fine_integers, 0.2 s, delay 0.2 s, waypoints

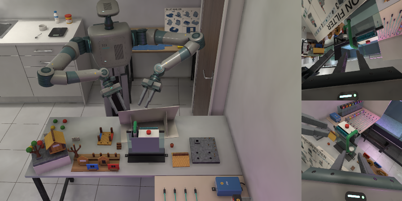R 603 -45 325, 65 26 -71, 38 -93 1, 50. L 629 96 359, 62 -60 -50, 70 72 -1, 37. Base. Camera 1949 -186 1491, -75 19 -63, 26 96 -2
60254,-4460,32512,-27319,-5436,-11262,4986,62904,9617,35938,7961,19787,-4669,3680,0,0,0

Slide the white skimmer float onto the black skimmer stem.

done
